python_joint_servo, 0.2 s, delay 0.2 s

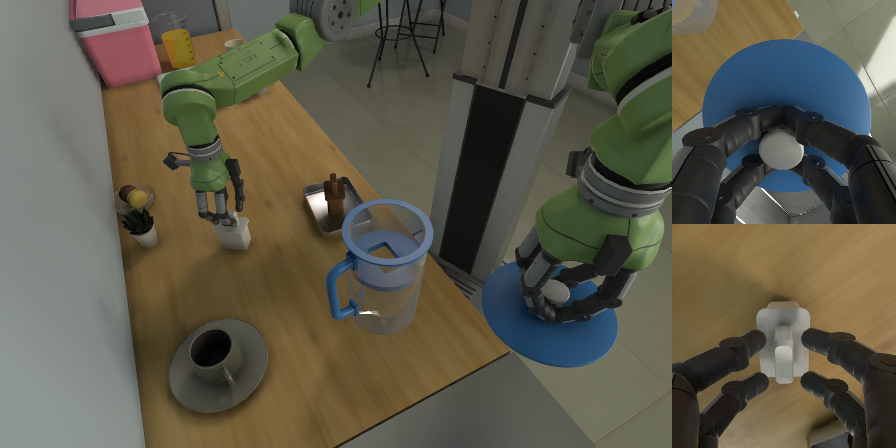R joints 4 36 30 20 147 104 -69, 651 -236 100, 0 0 -100, -84 -55 0, 24, tips 19 -20 146, 18 21 146, -18 20 146, -18 -20 146. L joints 16 22 69 18 55 -141 -22, 595 343 282, 0 0 -100, -50 87 0, 0, tips 19 3 146, 18 -6 146, -18 -5 147, -18 5 146. Torso joints 848. Base. Camera 922 344 657, -50 -49 -71, -67 74 -5
right.servo_j([0.068, 0.625, 0.525, 0.349, 2.574, 1.809, -1.211])
right.gripper.move(0.024)
right.move_thumb(0.019, -0.020, 0.146)
right.move_index(0.018, 0.021, 0.146)
right.move_middle(-0.018, 0.020, 0.146)
right.move_ring(-0.018, -0.020, 0.146)
left.servo_j([0.280, 0.382, 1.212, 0.318, 0.955, -2.454, -0.376])
left.gripper.move(0.000)
left.move_thumb(0.019, 0.003, 0.146)
left.move_index(0.018, -0.006, 0.146)
left.move_middle(-0.018, -0.005, 0.147)
left.move_ring(-0.018, 0.005, 0.146)
torso.move(0.848)
base.move(0.000, 0.000, 0.000)

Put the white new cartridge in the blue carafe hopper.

right.servo_j([0.067, 0.623, 0.520, 0.353, 2.579, 1.799, -1.206])
right.gripper.move(0.012)
right.move_thumb(0.019, -0.013, 0.146)
right.move_index(0.018, 0.015, 0.146)
right.move_middle(-0.018, 0.015, 0.146)
right.move_ring(-0.018, -0.012, 0.146)
left.move_thumb(0.018, -0.018, 0.133)
left.move_index(0.018, 0.025, 0.126)
left.move_middle(-0.018, 0.027, 0.126)
left.move_ring(-0.018, -0.026, 0.126)
